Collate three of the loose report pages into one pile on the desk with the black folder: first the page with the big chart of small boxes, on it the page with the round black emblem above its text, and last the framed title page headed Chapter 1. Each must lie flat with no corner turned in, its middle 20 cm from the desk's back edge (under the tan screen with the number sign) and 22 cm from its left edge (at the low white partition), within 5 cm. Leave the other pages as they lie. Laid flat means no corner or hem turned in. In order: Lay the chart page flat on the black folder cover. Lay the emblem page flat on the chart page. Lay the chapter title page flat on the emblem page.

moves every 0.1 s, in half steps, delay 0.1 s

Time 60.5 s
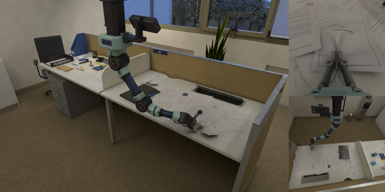C530 R598738539566564539551499414003e494695555

hold
hold
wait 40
R496504502
R496494502
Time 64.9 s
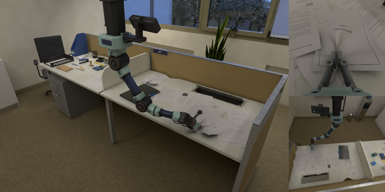C530 R598738539566564539551499414002e494695555

R499480502
R500464500
R502452501
R500456500
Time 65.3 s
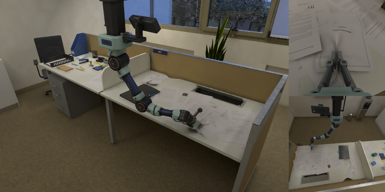C530 R598732539566564539551499414002e494696555

R500466500
R500480500
hold
hold
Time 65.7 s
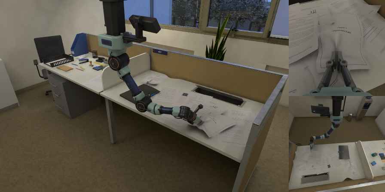C530 R598727539566564539551499414002e494695555

hold
hold
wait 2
R500502500
R500512500
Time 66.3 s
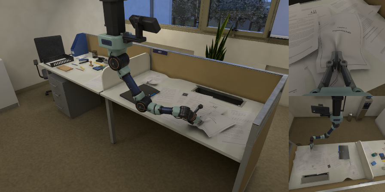C530 R598727539566564539552500414002e494695555

R500524500
R500534500502500501500
R500538500
R500536500
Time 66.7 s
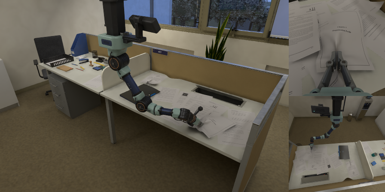C530 R598733539565564540552500414002e494695555

R500530500
R500518500
R500506500500500500532
hold
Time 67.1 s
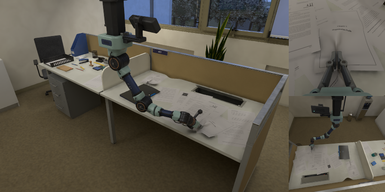C530 R598737539566564540552501414003e494695555

hold
hold
hold
hold
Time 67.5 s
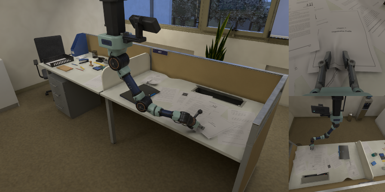C530 R598737539565564540552501414034e494695555

R500498500
R500484500
R500468500
R500450500
R500444500
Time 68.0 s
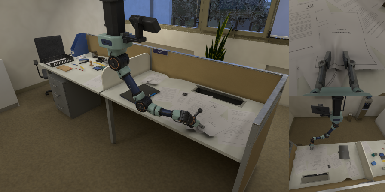C530 R598733539565564540552500414034e494695555

R501446498
R501456498
R500476500
hold
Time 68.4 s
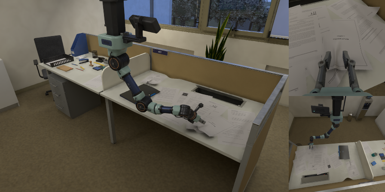C530 R598723539566564540551500414034e495695554

hold
hold
hold
B508497500
B522491500
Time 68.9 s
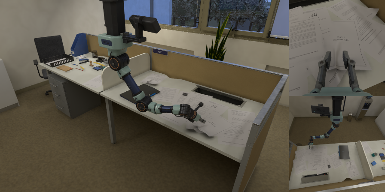C530 R598722539565564540552501414034e495695554

B538484500
B548480501
B549479501
B545481501
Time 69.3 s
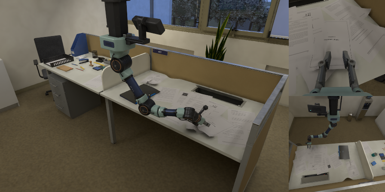C530 R606722524566564540552500414034e503695537

R500500500 B534486500
B517493500
hold
hold
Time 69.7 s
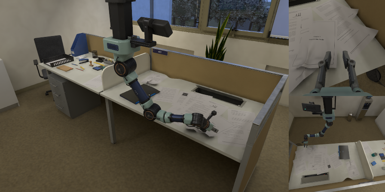C530 R612722512565564540552501415034e508695527

hold
hold
hold
hold
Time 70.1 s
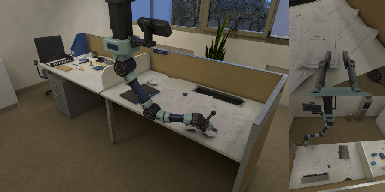C530 R611722513565564540552501415034e508695528

R491508505500500500485
R481518513500500500473
R476528516
R477532515500500500474
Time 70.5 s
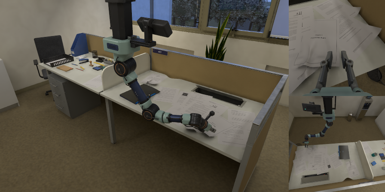C530 R608725515565564540552501414014e505697530

R484534510
R489536507
R495536503
R497536500
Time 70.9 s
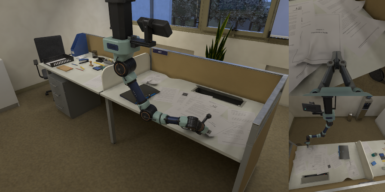C530 R606733516565564540552501415000e502699532

R500534500
R500528500
R500516500
hold
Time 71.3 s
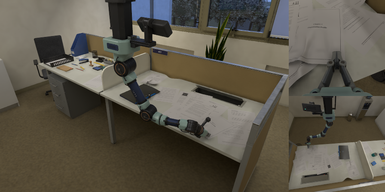C530 R606739516565564540552501415000e501699532

hold
R500502500
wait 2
R498504499
R493504489
R487504478
R483504470
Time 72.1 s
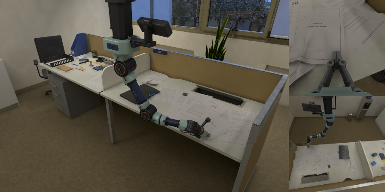C530 R605739516566564540552500415000e501699531

R480504468
R484504466
R491504464
R499504463
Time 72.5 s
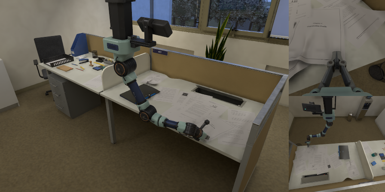C530 R602739509566564540552500414000e501698528

R504504464
R511504465
R517504467
R521504471
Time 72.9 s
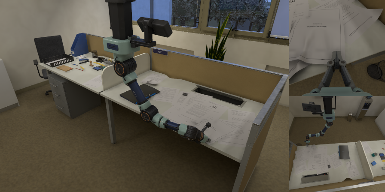C530 R603739501566564540552501415000e505695523

R521504471
R522504474
R519504477
R512504486
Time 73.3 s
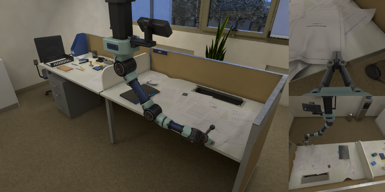C530 R608739496566564541552501415000e510689518

hold
hold
hold
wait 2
R498488499
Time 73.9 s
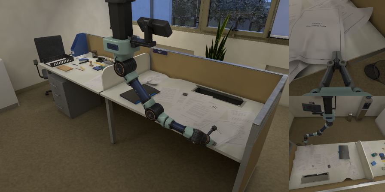C530 R609739495566564540552500415000e511688517

R499472502
R505458509
R511460525
R516476537
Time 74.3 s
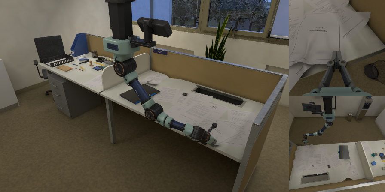C530 R610731497565564540552500414000e510690519

R517502543
R513522531
R506534515
R500536503
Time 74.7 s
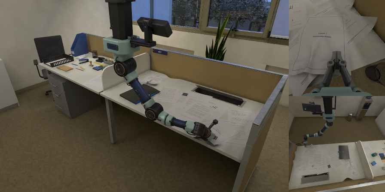C530 R612735503565564540552501415000e511690522

R500532500498500499500
R500520500
R497508500
R488504498
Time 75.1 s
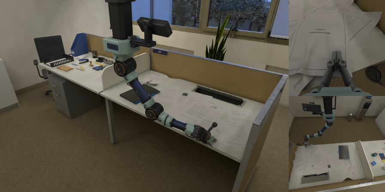C530 R613739503566564540552500415000e511690522

R477504496
R470504493
R467504493
R467504493
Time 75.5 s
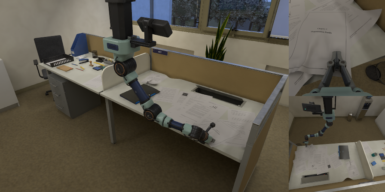C530 R608739502566564540552499414000e507693523

R467504493
R468504494
R471504494
hold
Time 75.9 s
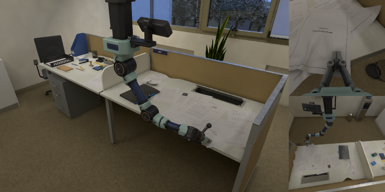C530 R602739501566564539552499414000e503696524

R491504498
hold
hold
hold
R496488499
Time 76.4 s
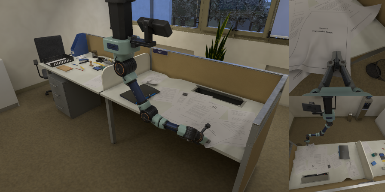C530 R601739500566564540552500414000e502696524

R493472496
R488452493495498496500
R485446490492494491510
R481458492487488484508
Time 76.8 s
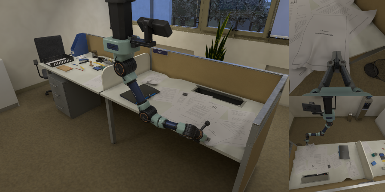C530 R599730499567563539553496415000e500698525

R482476490482484477510
R482490490479482475500
R481496492479484475506
R482498490478484474500
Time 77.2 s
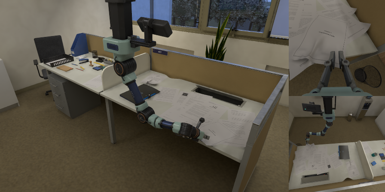C530 R595727497572558538560475424014e496700526

R482502493478484474504
R484502492478482474500
R484504492476482475504
R484504492476484475500
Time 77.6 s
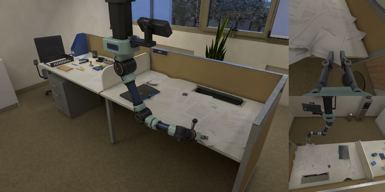C530 R591727496578550538562452438022e492702527

R482502493479484475504
R482502493479482475500
R484504492479484475504
R484504492478484474500
